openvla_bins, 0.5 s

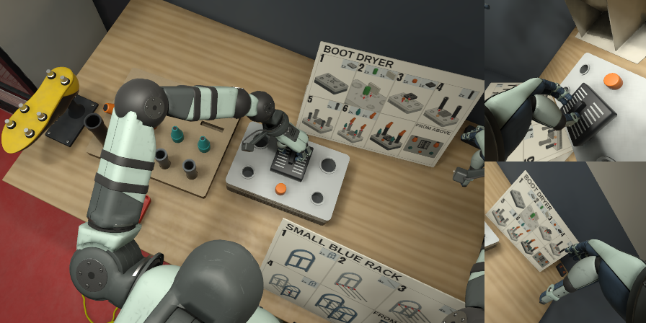R 447 -5 807, -1 35 94, 24 -91 34, 81, tips 13 -10 103, 18 89 104, 3 90 105, -11 90 102. L 129 -21 1062, 3 34 94, -93 -33 15, 26, tips 13 -20 104, 20 -59 105, 5 -58 105, -8 -35 50. Base. Camera 1124, 1 -35 -94

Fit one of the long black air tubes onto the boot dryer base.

128 128 128 128 128 128 255 128 128 128 128 128 128 128 128 128 128 128 128 50 108 95 127 109 83 212 128 142 128 128 114 128 128 114 128 128 129 131 128 128 128
